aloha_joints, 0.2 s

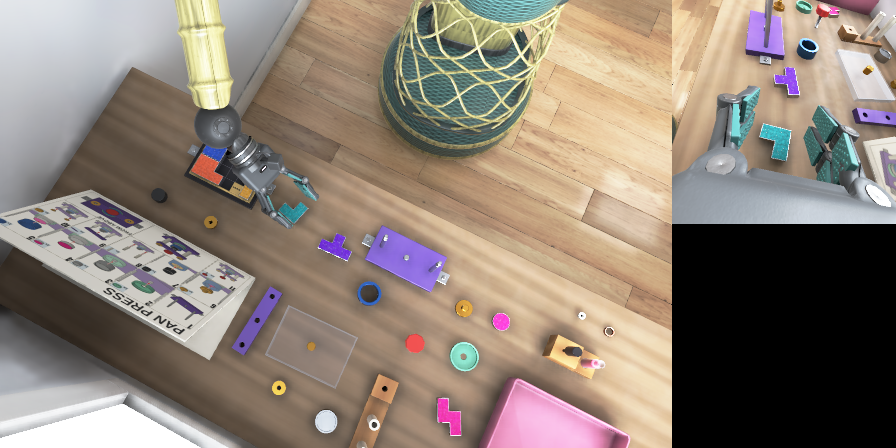R joints 135 50 20 98 5 -34 87, 808 -320 867, 33 71 -62, 91 -42 0, 69. Torso joints 491. Camera 1055 -162 1933, -21 -6 -98, -28 96 0
[2.350, 0.879, 0.356, 1.712, 0.081, -0.601, 1.513, 0.61, 0.491]

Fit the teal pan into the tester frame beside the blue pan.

[2.343, 0.881, 0.359, 1.710, 0.082, -0.601, 1.508, 0.56, 0.491]
